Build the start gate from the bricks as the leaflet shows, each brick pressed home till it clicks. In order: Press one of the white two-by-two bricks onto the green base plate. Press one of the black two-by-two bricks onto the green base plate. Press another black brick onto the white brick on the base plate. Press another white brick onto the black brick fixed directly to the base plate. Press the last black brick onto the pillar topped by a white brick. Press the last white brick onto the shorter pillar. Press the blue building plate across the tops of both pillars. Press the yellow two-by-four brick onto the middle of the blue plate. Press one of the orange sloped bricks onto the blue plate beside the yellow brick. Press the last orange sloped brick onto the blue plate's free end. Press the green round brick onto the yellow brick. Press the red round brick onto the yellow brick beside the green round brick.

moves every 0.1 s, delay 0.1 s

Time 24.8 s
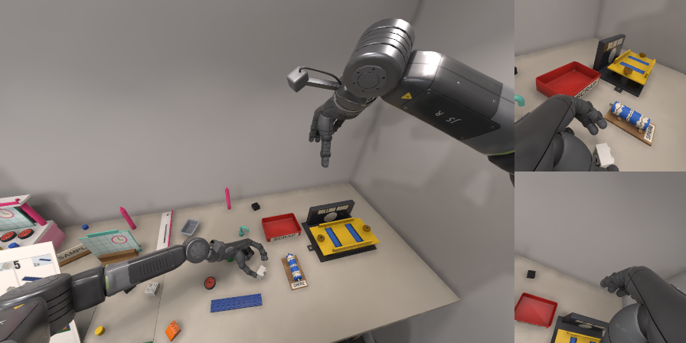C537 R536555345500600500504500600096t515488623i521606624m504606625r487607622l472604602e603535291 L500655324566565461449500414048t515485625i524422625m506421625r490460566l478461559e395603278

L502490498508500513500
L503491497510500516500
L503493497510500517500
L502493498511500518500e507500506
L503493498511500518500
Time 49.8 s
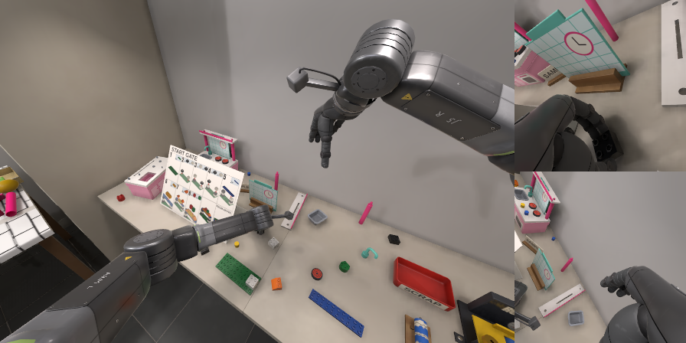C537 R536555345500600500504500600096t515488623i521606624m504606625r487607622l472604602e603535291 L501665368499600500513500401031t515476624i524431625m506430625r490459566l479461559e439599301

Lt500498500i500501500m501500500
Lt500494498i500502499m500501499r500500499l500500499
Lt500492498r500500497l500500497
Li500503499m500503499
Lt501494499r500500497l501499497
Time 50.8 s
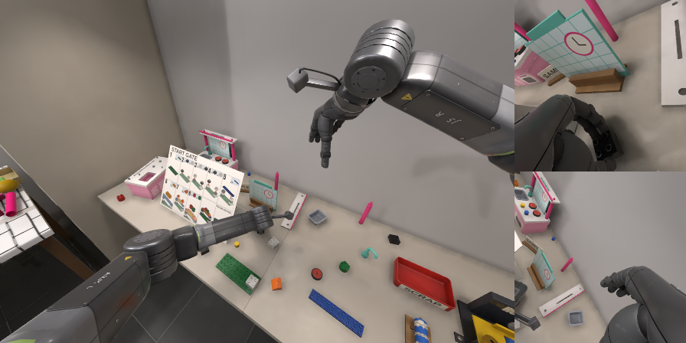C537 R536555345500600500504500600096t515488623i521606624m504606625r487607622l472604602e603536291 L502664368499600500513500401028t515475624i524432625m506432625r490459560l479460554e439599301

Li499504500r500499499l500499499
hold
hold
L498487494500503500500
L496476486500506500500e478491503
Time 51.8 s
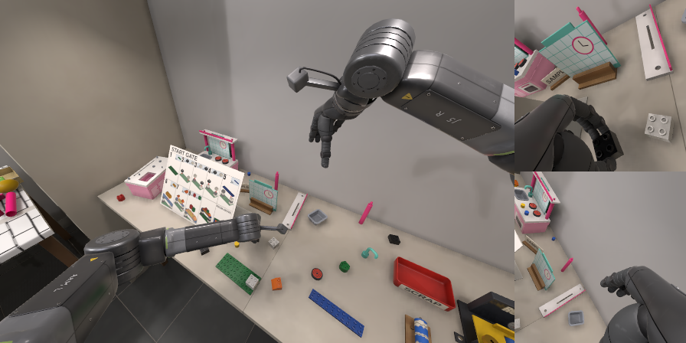C537 R536555345500600500504500600096t515488623i521606624m504606625r487607622l472604602e603536291 L496656350500600501492501400028t515475624i524432626m506432625r490459558l478459553e421596299

L477497447499517500500e456496481
L469496455499517500500e452490478
L461497465499517500500e449484475
L455499487499516500500e451477476
L455501506500516500500e459473480
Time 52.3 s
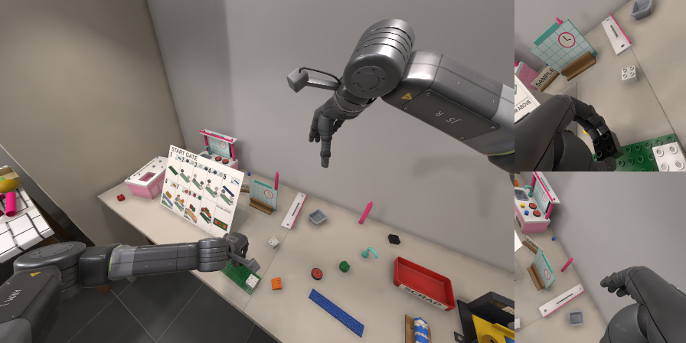C537 R536555345500600500504500600096t515488623i521606624m504606625r487607622l472604602e603535291 L481654329499600500464500407028t515475624i524432626m506432625r490459558l478459553e398593289

L464509514500516500500
L476515511500516500500
L489513505499511500500
hold
hold
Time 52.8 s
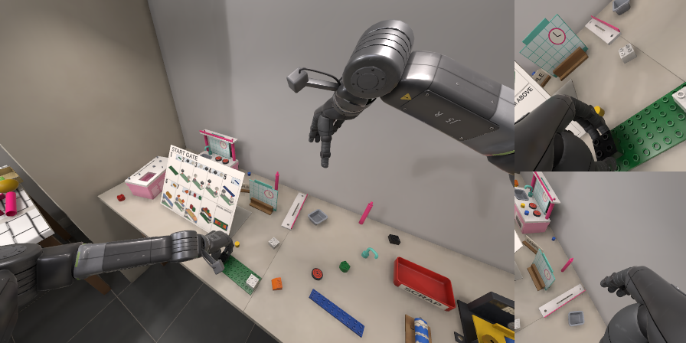C537 R536555345500600500504500600096t515488623i521606624m504606625r487607622l472604602e603536291 L468659333500600500443500418028t515475624i524432626m506432625r490459558l478459553e386584283

hold
hold
L500499500
L501499500
hold
L501499499
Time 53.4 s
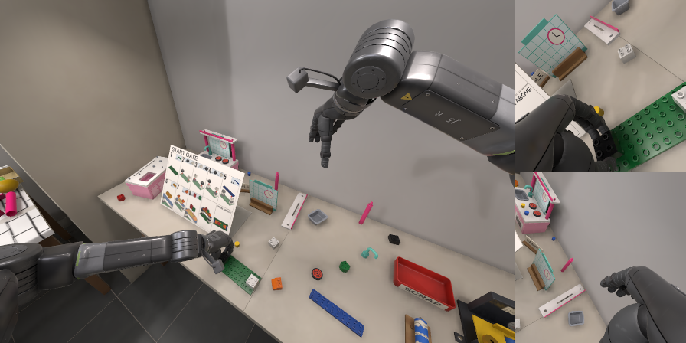C537 R536555345500600500504500600096t515488623i521606624m504606625r487607622l472604602e603536291 L469659334500600500443499417028t515475624i524432626m506432625r490459558l478459553e386584283

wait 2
L500503499500500498500t501487497i499507498m500506498
L499506499500500497500t502477494i499512497m499510497
L498507499500500497500t503472491i498514496m499513496r500499499
L499504500l500500499
L500502499t503472490i498515495m500513495r499499498
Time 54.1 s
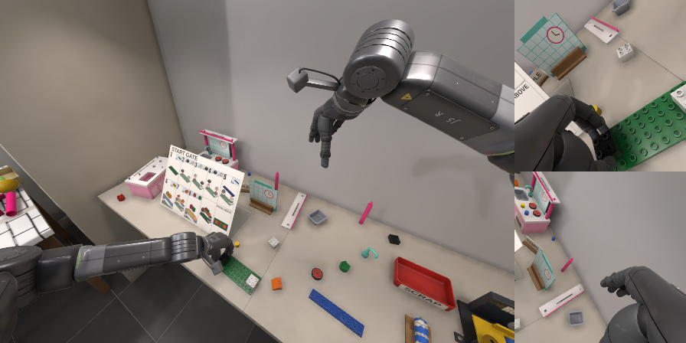C537 R536555345500600500504500600096t515488623i521606624m504606625r487607622l472604602e603536291 L468661334502600499444501417026t516474624i524433626m506433625r490458558l478459553e386585282

L501502499l500500499
L501502499
hold
hold
L500501500
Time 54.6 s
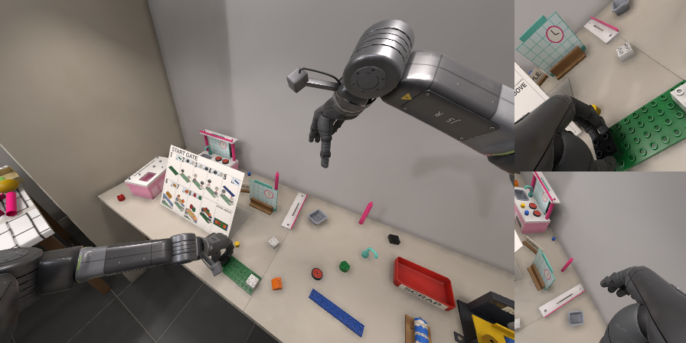C537 R536555345500600500504500600096t515488623i521606624m504606625r487607622l472604602e603536291 L469662334503600500443502418026t516474624i523433625m506433625r489458556l478459552e386586282

L500500501
hold
L500500500
L500501498
L500502498
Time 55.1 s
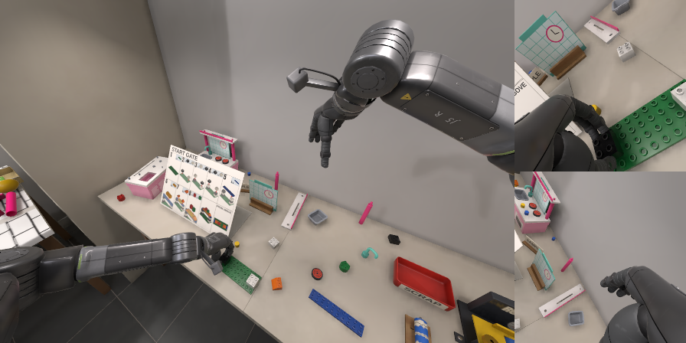C537 R536555345500600500504500600096t515488623i521606624m504606625r487607622l472604602e603536291 L468662334503600499443501418026t516474624i523433625m506433625r489458556l478459552e386586283

L500503498
L500506498
L500509498
L500511498
L500509498
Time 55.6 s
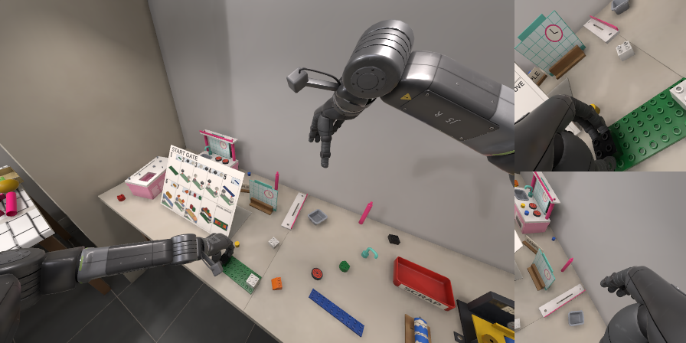C537 R536555345500600500504500600096t515488623i521606624m504606625r487607622l472604602e603536292 L469663335503600500443502418026t516474624i523434625m506434624r489458556l478459552e387587283

hold
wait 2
L499504497t501485496i499507498m500506498
L499499497t500499500i500500501m500500501
L500498497t500501500i500499500m500499500
L500499498t500502500i500499500m500499500
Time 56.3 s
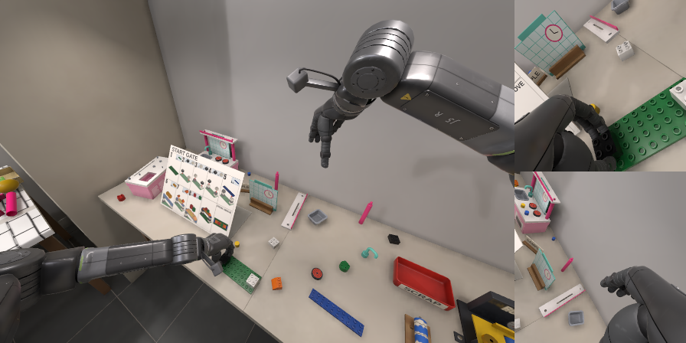C537 R536555345500600500504500600096t515488623i521606624m504606625r487607622l472604602e603536291 L468663334503600500444501417027t515475624i523432625m507432625r489458556l478459552e387587282

Lt500502499i500499499m500499499
Lt500502500i500498500m500498500
Lt500508500i500492500m500492500r500500502l500500502
Li500491500m500491500r501503504l500500503
Lm500494500r500502506l500501504
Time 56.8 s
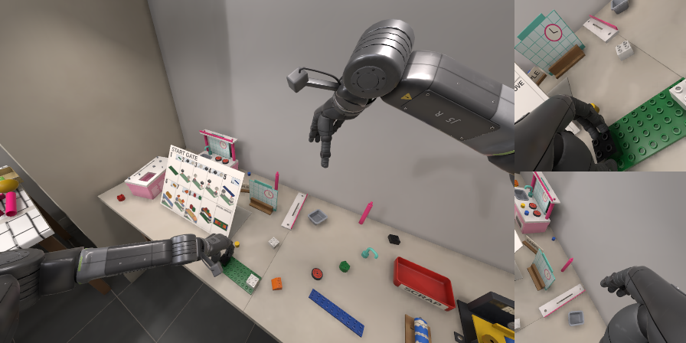C537 R536555345500600500504500600096t515488623i521606624m504606625r487607622l472604602e603535291 L468663334503600500444501417036t515480624i524428625m507428625r490458557l478459552e387587282

Li500497500l501502505
Lr500500502
Rr500497501 Lm500499500r500500502l500500502
Ri501500500m501500500r500476499l501488505 Lr500500502l500500502
Ri502500500m502500500r501442481l505457504 Lr500500502
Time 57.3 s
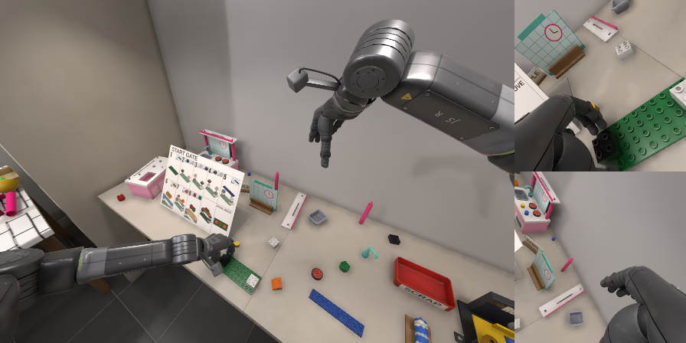C537 R536555345500600500504500600096t515488623i521606624m504606625r487606622l472604602e603536291 L468663334503600500443501418048t515485624i524422625m507422625r490460563l478461558e387587282

Ri502500500r502442455l507438480 Lr500500502
Rr503465451l505452456 Ll501500500
Rl502481459
Rl500499478
Rr500500495l501501493
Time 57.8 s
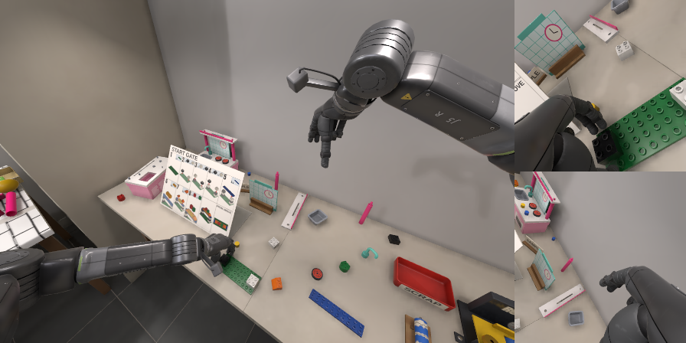C537 R536555345500600500504500600096t515488623i523606624m506606625r490540572l478537568e603536291 L468663334503600500443501418049t515485624i524422625m507422625r490460566l479461559e387587282

R504502499t500504501i500493501m500496500r500501496l501501496 L500495499
R515512500500501500500t500509501i500488501m500491500 L500483499500500502500
R527523501500502500500t500511501i500486500m500488500 L500472499501500503500
R538532502500503500500t500513500i501488500m500488500 L501467498
R543536503500503500500t500512500i501488500m500488500 L501472498e495484503
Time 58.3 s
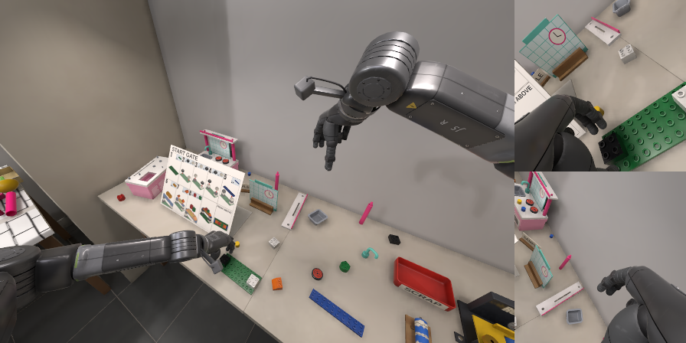C537 R542560346500600500505500600084t515497624i523593625m506597625r490540566l479539559e608539289 L469658334501600500443501418049t515485624i524422625m507422625r490460566l479461559e386584283

R545538503500503500500t500512500i500494500m500488500 L500483499
R544538503500503500500t500506500i500495500m500489500
R543538503t500505500i500496500m501495500
R543538503500502500500t500504500i500496500m501497500
R544537504500503500500t500504500m500498500 L500499498
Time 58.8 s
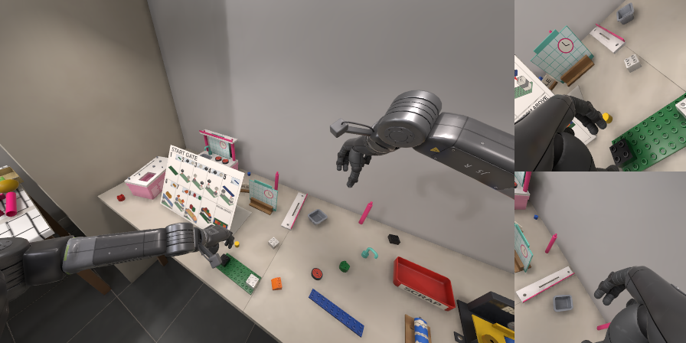C537 R562578348500600499510501600054t515511624i524581625m506580625r490540566l479539559e621550276 L468651334500600500443500418049t515485624i524422625m507422625r490460566l479461559e384580283

R544537503501503500500t500504500i500498500m500496500r500500499
R544537503501503500500t500499500i500499500m500499500 L500499499
R544538503500503500500t499500500i500501500
R543537503500503500500i500501500
R543537504t500501500
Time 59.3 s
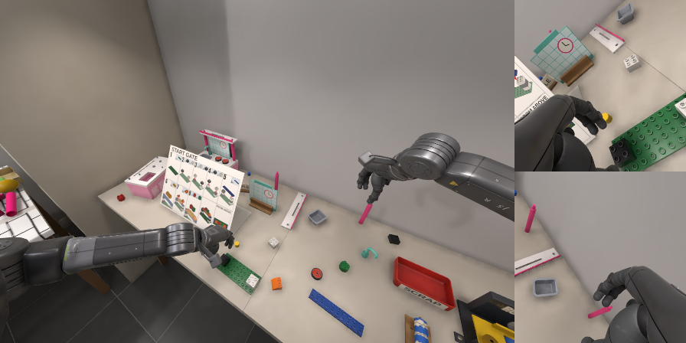C537 R584598350500600499514501599049t515514624i524578625m506578625r490540566l479539559e629558263 L468651334500600500443500418049t515485624i524422625m507422625r490460566l479461559e384580283

R543538503501503500500
R543538503
R543538503500503499500
R544537504500503499500
R543538504500503500500
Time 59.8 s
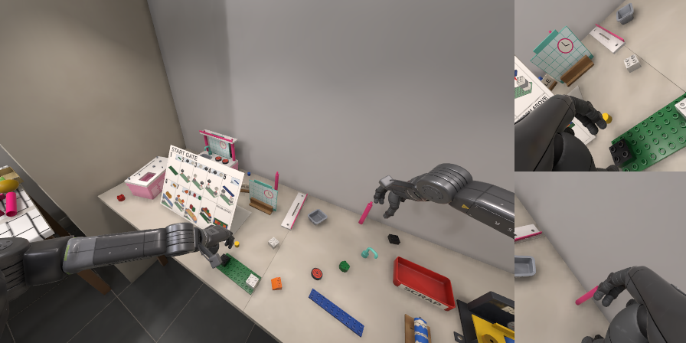C537 R606617352500600500518500598048t515515624i524579625m507578625r490540566l479539559e631562255 L468651334500600500443500418049t515485624i524422625m507422625r490460566l479461559e384580283

R542538504501503500500
R542539503e498508504
R540538503501502499500e497508506
R538539503500503499500e495509509
R533538503500503500500e493514512
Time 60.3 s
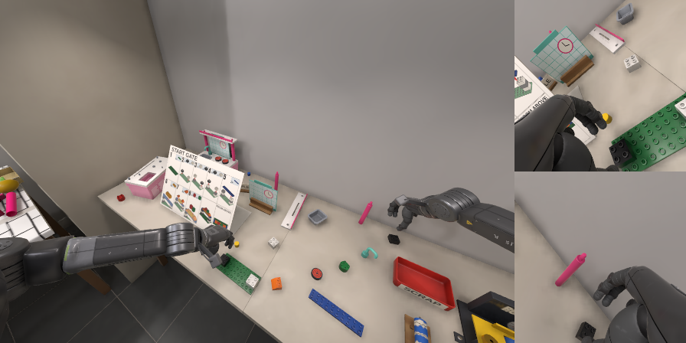C537 R627637354500600500522500597048t515515624i524579625m507578625r490540566l479539559e631566256 L468651334500600500443500418049t515485624i524422625m507422625r490460566l479461559e384580283

R525534502501503500500
R516527501501503500500
R507515500
hold
R499498499500500499500
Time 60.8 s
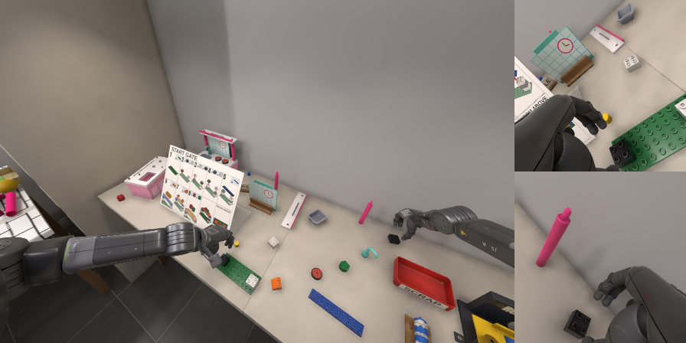C537 R638652355500600500527500596048t515515624i524579625m507578625r490540566l479539559e627572260 L468650333500600500443500418049t515485624i524422625m507422625r490460566l479461559e384580283

hold
hold
hold
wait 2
R498497498 L498499499
R498496498
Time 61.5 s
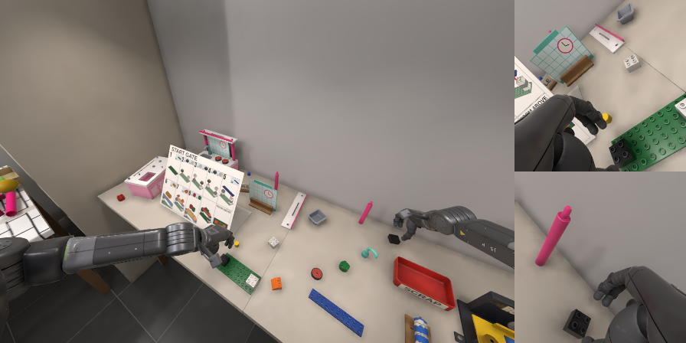C537 R639652356500600500527500596048t515515624i524579625m507578625r490540566l479539559e627572261 L468650333500600500443500418049t515485624i524422625m507422625r490460566l479461559e384580283

L498499499500499500500
hold
hold
R499500499
R499509500
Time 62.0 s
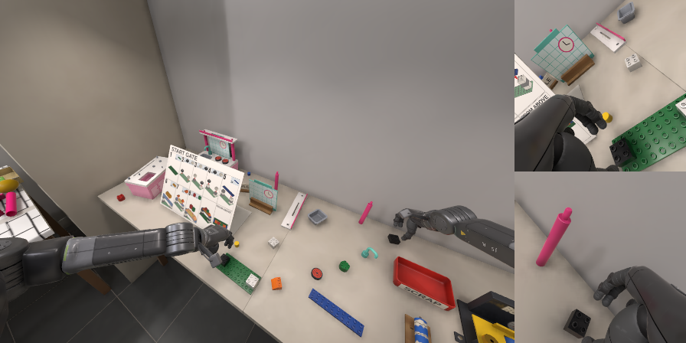C537 R638652355500600500527500596048t515515624i524579625m507578625r490540566l479539559e628572260 L468650333500600500444500417049t515485624i524422625m507422625r490460566l479461559e384580283

R498519501
R497524501
R497522501t500503500i500497500m500497500 L499499500
R498517500t500505500i500495500m500495500
R499512499t500505500i500495500m500495500
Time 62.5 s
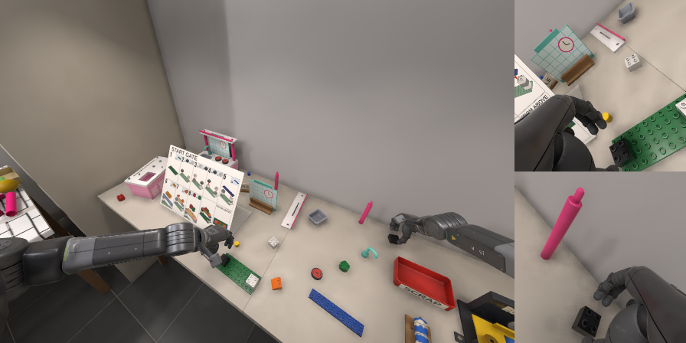C537 R638660356500600500527500596047t515516624i524578625m506577625r490540566l479539559e625576263 L468650333500600500444500417049t515485624i524422625m507422625r490460566l479461559e384580283

R499506499t500504500i500495500m500495500
R499503499t500504500i500495500m500495500
Rt500504500i500495500m500495500
Rt500504500i500495500m500495500
Rt500504500i500495500m500495500
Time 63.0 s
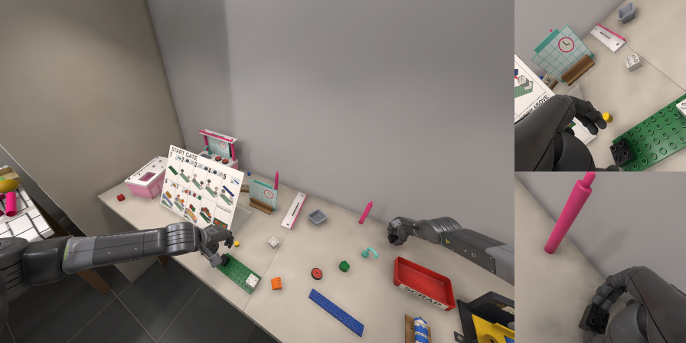C537 R638664356500600500527500596032t515523624i524569625m506569625r490540566l479539559e624578265 L468650334500600500444500417049t515485624i524422625m507422625r490460566l479461559e384580283

Rt500499500i500495500m500499500
Rt500505499i500499499m500498499
Rt501509498i499499499m500497498r500500497l500500498
hold
Ri499496500m500496499r500500497l500500497
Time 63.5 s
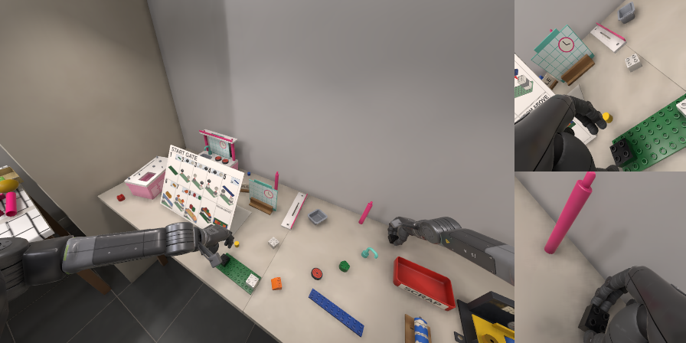C537 R638664356500600500527500596028t515524624i524567625m507567625r490540565l479539559e624578265 L468650334500600500444500417049t515485624i524422625m507422625r490460566l479461559e384580283

Rt500507499r500500497
R497491499i500496499r500500497l500501498 L492496498
R493478498500499501500l500501498 L480490496
R483469497501497501500 L466484494
R467468495501495500500r500501498l500501498 L456479493
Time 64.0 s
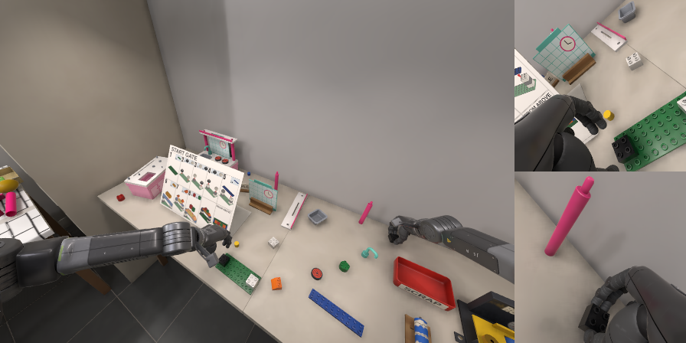C537 R637661356500600500526500596028t515524624i524567625m507567625r490540560l479540555e625576263 L465649333500600500444500417049t515485624i524422625m507422625r490460566l479461559e381578281

R454472493500495500500 L451477493
R449476493500495500500 L453478493
R448479493500495500500r499501499 L457480494
R448481493500495500500 L466484494
R448481493499495500500 L476489496
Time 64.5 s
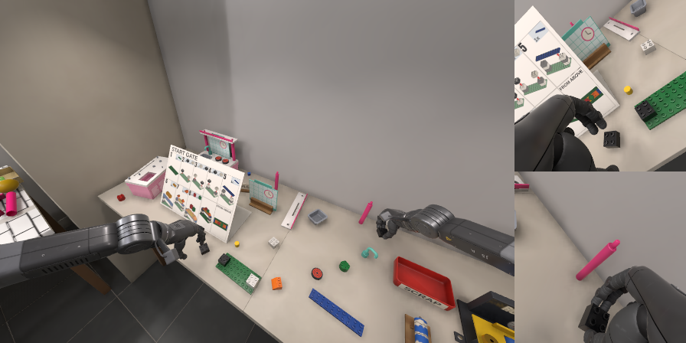C537 R617649353500600501518499598028t515524624i524567625m507567625r490541558l478541553e629571258 L444639330500600501444501417049t515485624i524422625m507422625r490460566l479461559e369567266

R449482493499495500500
R448482493500494501500 L497498500
R451483493500494501500
R456484494500495500500e496497510 L500499500
R463486495500495500500
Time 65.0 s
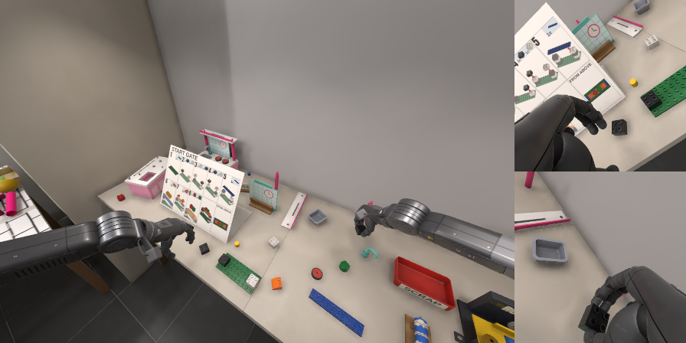C537 R592640350500600500509500600028t515524624i524567625m507567625r490542558l478541553e629570260 L437636329500600500444500417049t515485624i524422625m507422625r490460566l479461559e367565260

R475490496500496500500
R487496497
R497498499
hold
hold
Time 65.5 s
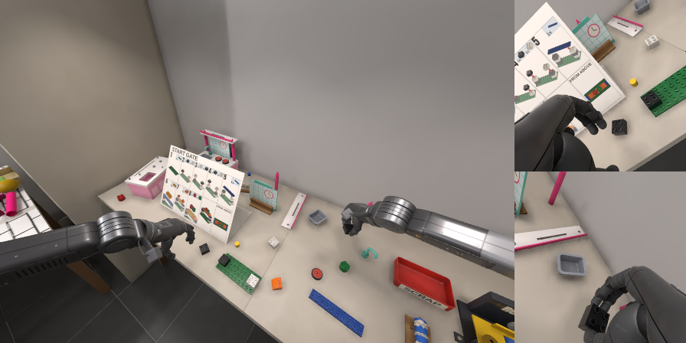C537 R581636348500600500504500600028t515524624i524567625m507567625r490542558l478541553e627570263 L437637329500600500444500417049t515485624i524422625m507422625r490460566l479461559e367565261

hold
hold
R501500500
hold
R501500499
hold
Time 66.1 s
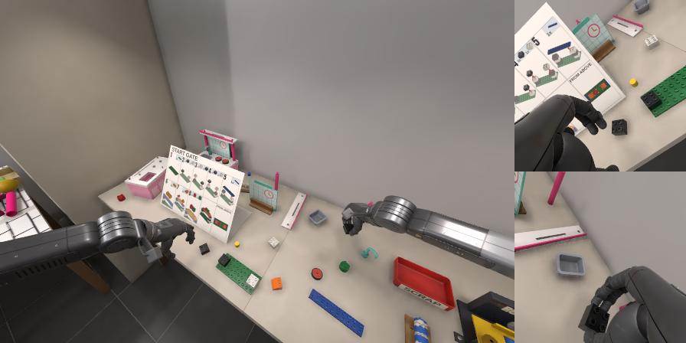C537 R581637349500600500504500600028t515524624i524567625m507567625r490542558l478541553e627570263 L437637329500600500444500417049t515485624i524422625m507422625r490460566l479461559e367565261

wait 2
B500502498
B499507492
B497516483
B496525474
B495533465
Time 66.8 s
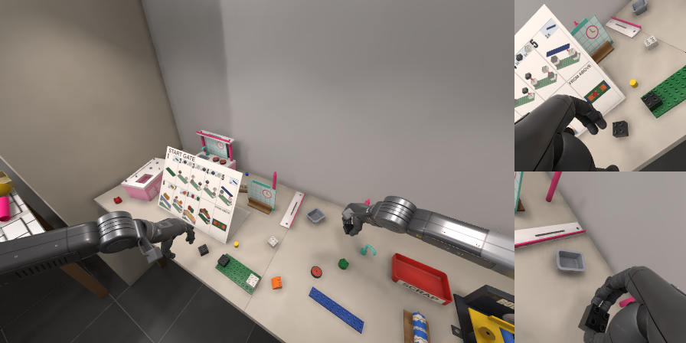C537 R580637348499600500504500600028t515524624i524567625m507567625r490542558l478541553e627570264 L437636329500600500444500417049t515485624i524422625m507422625r490460566l479461559e366565259

B494541458
B493547451
B493553445
B493557439
B492563434
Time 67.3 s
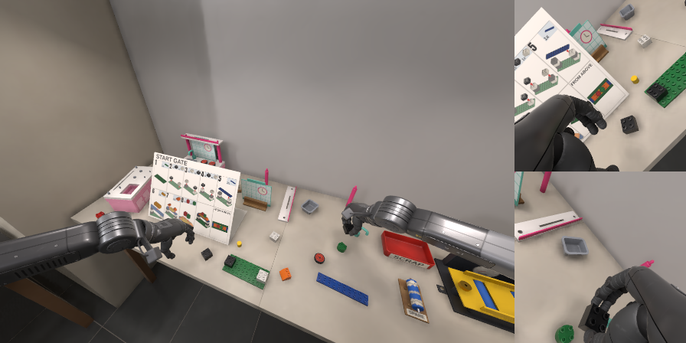C537 R581637349500600500504500600028t515524624i524567625m507567625r490542558l478541553e629570267 L437637330500600500444500417049t515485624i524422625m507422625r490460566l479461559e369565258

B492565431
L498500500 B492567430
B492567429
B492567430
B492565432
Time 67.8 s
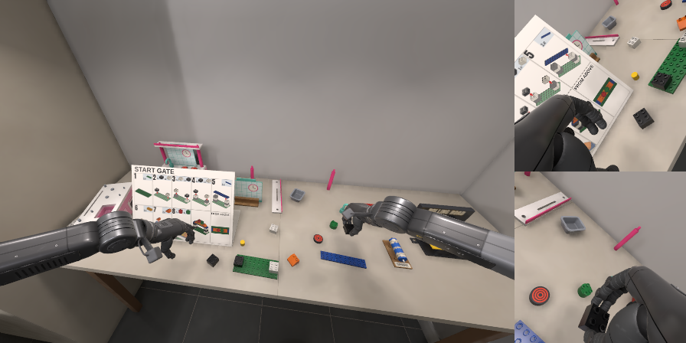C537 R581636349500600500504500600028t515524624i524567625m507567625r490542558l478541553e630570267 L437636330500600500444500417049t515485624i524422625m507422625r490460566l479461559e370565258

B493561436
B493557440
B493552445
B494547451
B495540458
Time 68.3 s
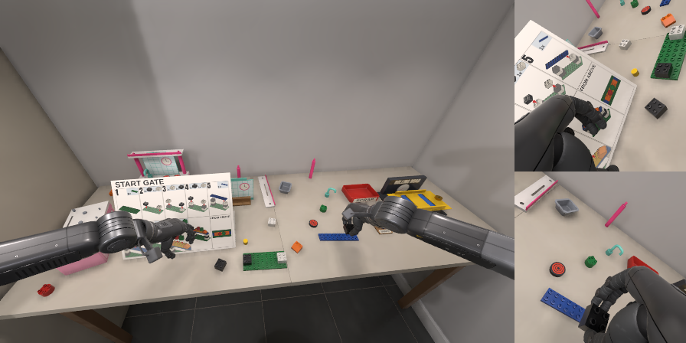C537 R582636349500600500504500600028t515524624i524567625m507567625r490542558l478541553e630570266 L438637330500600500444500417049t515485624i524422625m507422625r490460566l479461559e369565259

B495533466
B496524475
B497516483
Rt502508499m499496499 B499507491
hold
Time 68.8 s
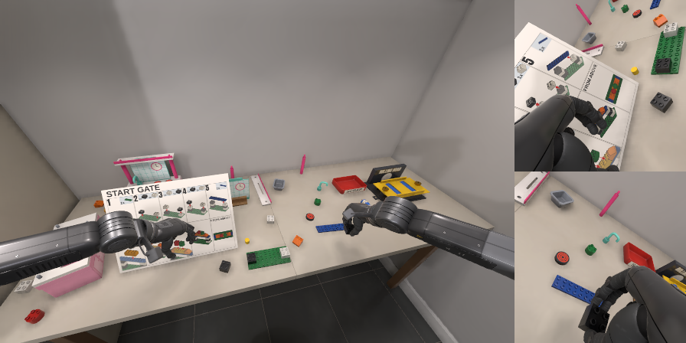C537 R582636349500600500504500600028t515524624i524567625m507567625r490542558l478541553e629570263 L438637330500600500444500417049t515485624i524422625m507422625r490460566l479461559e368565261

hold
hold
hold
Rt499508499m500497499
hold
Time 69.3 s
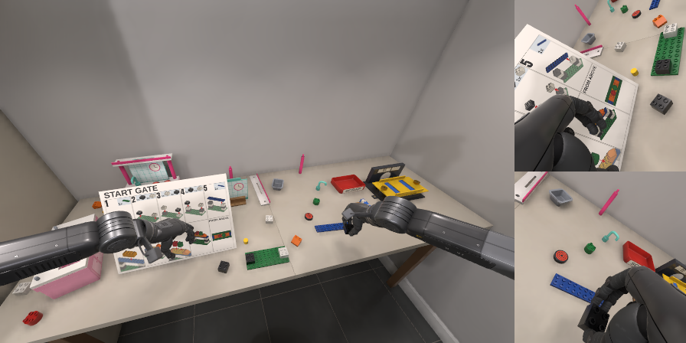C537 R581637349500600500504500600028t516524625i524567625m506566626r490542558l478541553e627570263 L437637329500600500444500417049t515485624i524422625m507422625r490460566l479461559e366565260

hold
hold
R485503497500498500500
R467506495500496500500
R451509493500494500500
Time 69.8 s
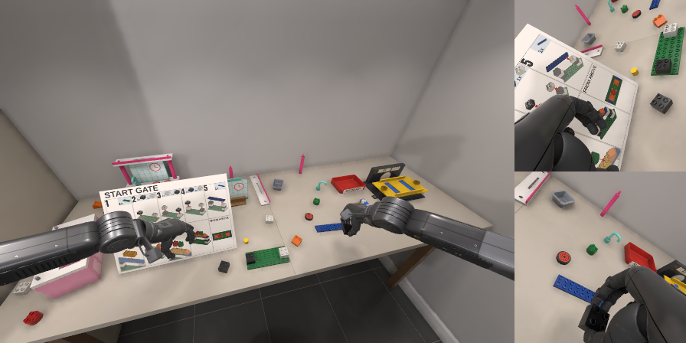C537 R578637348500600500503500600028t515524625i524567625m506567626r490542558l478541553e627570263 L437637330500600500444500417049t515485624i524422625m507422625r490460566l479461559e366565261

R445510493500494500500
R442511492500494500500
R441512492500494500500
R443513492500495500500
R444514492500495500500
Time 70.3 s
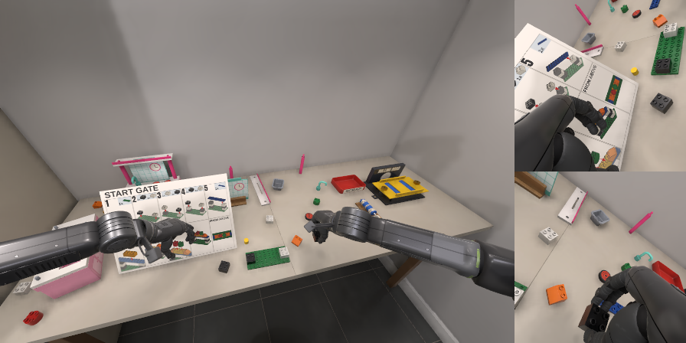C537 R551643345500600500493500600028t515524625i524567625m506567626r490542558l478541553e618578275 L437637329500600500444500417049t515485624i524422625m507422625r490460566l479461559e367565260

R444516492500494500500
R448518492500494500500
R460520494500494500500
R472520495500495500500
R487514497
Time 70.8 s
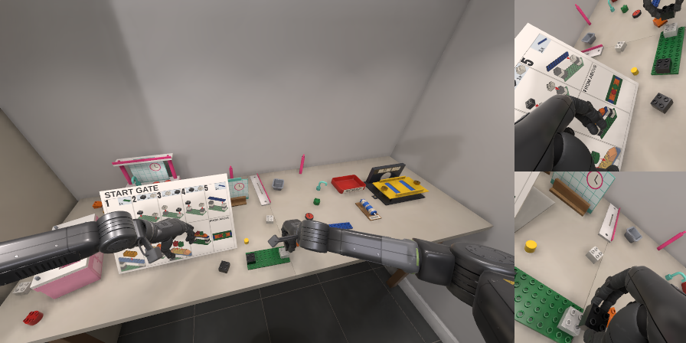C537 R527652342501600500483500599028t515524625i524567625m506567626r490542558l478541553e603588285 L438637329500600500444500417049t515485624i524422625m507422625r490460566l479461559e367565260

R496505499501499501500
hold
hold
hold
hold
R500502499499499499500t500510497i500496499m500495498
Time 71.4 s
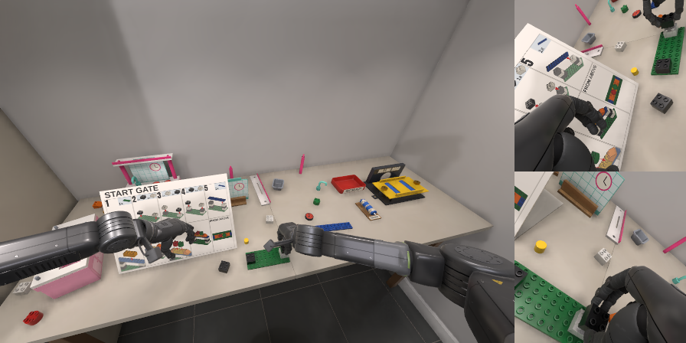C537 R524655341500600501481499598028t515524625i524567625m506567626r490542558l478541553e601590286 L437637329500600500444500417049t515485624i524422625m507422625r490460566l479461559e367565260

R500505499498498498500t501519494i499492498m500491497r500500501
R500506499t502529490i498487496m499486494r500501500
R501505499t503529490i498486496r500501499l501500499
R501504499i498485496m499485494r500501498l500500499
R501502499l500500499
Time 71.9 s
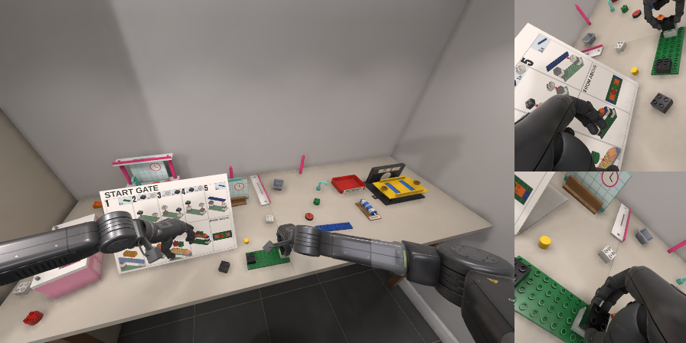C537 R524657341502600499480502598026t515526624i524567625m506566625r490542558l478541552e600591287 L438637329500600500444500417049t515485624i524422625m507422625r490460566l479461559e367565260

R501501499
R501502499
hold
hold
R501504499
R501506499
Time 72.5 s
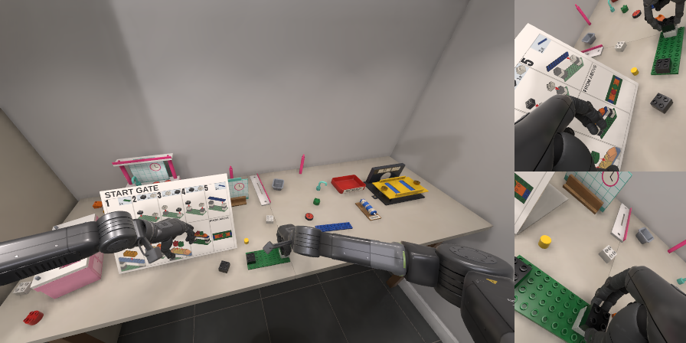C537 R524658341502600499480501598026t515526624i524566625m505566625r490542557l478541552e600591287 L438637330500600500444500417049t515485624i524422625m507422625r490460566l479461559e367565261

R501509499
R502511499
R501511499499500500500
Ri498487496m500487496r500501499l500501499
hold
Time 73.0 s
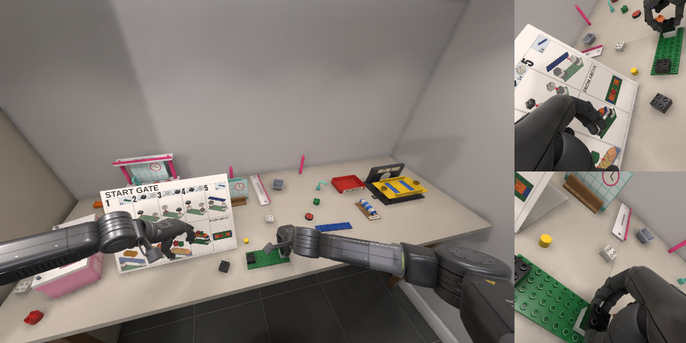C537 R524659342501600500480501598026t515525624i523565625m505565625r490542557l478541552e599592287 L437637330500600500444500417049t515485624i524422625m507422625r490460566l479461559e367565261

hold
R502504498t502515496i500493498m500493497
R502499498t500501500i501500500m500500499l500499501
R502499498t500499500i500501500m500501500r500499500
R501499499t500499500i499501500m500501500
Rt500499500i499502500m500502500
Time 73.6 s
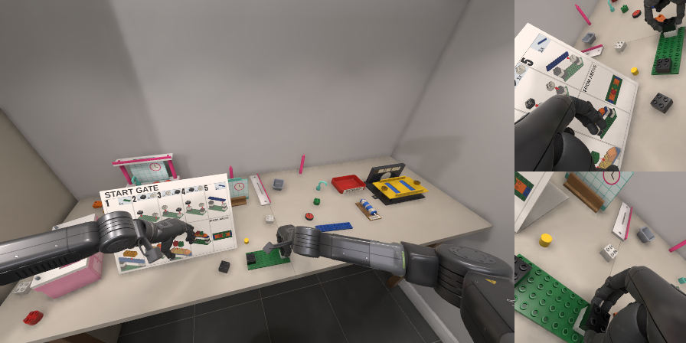C537 R524659341502600498480502598029t515523624i524567625m506567625r490543556l477541551e599591287 L438637329500600500444500417049t515485624i524422625m507422625r490460566l479461559e367565260

Rt500498500i500502500m500502500
Rt500492500i500508500m500508500r500498502l501500501
Ri501510500m500510500r500498506l500500503
Rt500495500r500500505l501499504
Rr500500504
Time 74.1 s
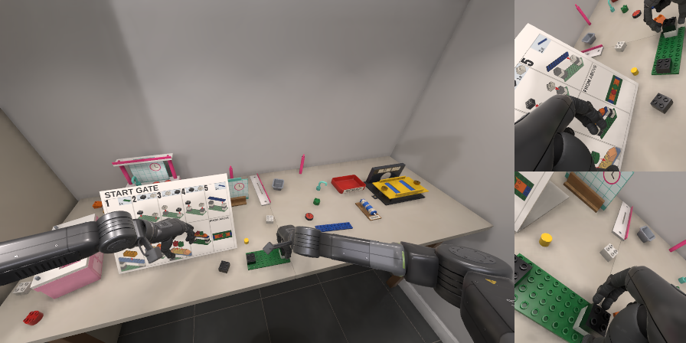C537 R524659341502600498480502598044t515516624i523575625m506575625r490540559l478541553e599591287 L438637329500600500444500417049t515485624i524422625m507422625r490460566l479461559e367565260

Rl501498504
R501491499r500500502
R501479499502500502500r500500502l501499503
R499472508502502502500r500500502
R495475523501505501500r500500502l500500501
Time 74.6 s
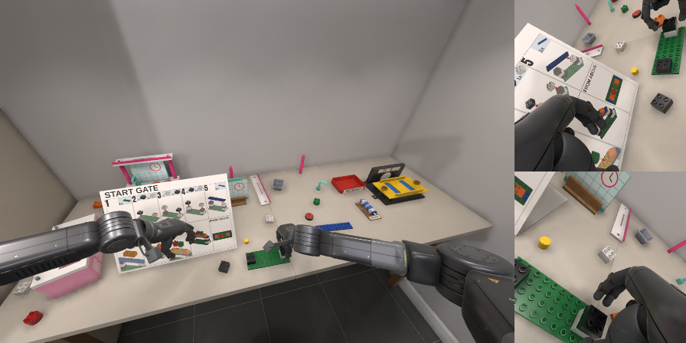C537 R524655341501600499480501598049t514514624i524579625m506578625r490541564l479539558e600590287 L438637329500600500444500417049t515485624i524422625m507422625r490460566l479461559e367565260

R489480539500507500500
R487489546500507500500
R487495548500507500500
R487498549500507500500
R488500547501508500500
